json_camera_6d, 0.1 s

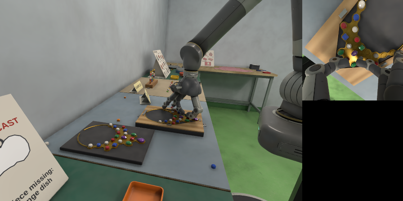R 155 67 751, -5 95 32, -54 -29 79, 17, tips 0 -22 156, 30 119 162, 0 19 159, -30 118 163. Base. Camera 1134, 5 -94 -33
{"arm": {"position": [0.155, 0.067, 0.751], "rotation": [-0.840, 0.135, -0.526, -0.541, -0.295, 0.788], "gripper": 0.017, "thumb": [0.000, -0.022, 0.156], "index": [0.030, 0.119, 0.162], "middle": [0.000, 0.019, 0.159], "ring": [-0.030, 0.118, 0.163]}, "base": [0.000, 0.000, 0.000]}

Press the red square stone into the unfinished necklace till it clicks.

{"arm": {"position": [0.154, 0.078, 0.756], "rotation": [-0.840, 0.137, -0.525, -0.541, -0.298, 0.787], "gripper": 0.017, "thumb": [0.000, -0.021, 0.158], "index": [0.030, 0.123, 0.159], "middle": [0.000, 0.019, 0.160], "ring": [-0.030, 0.123, 0.159]}, "base": [0.000, 0.000, -0.001]}
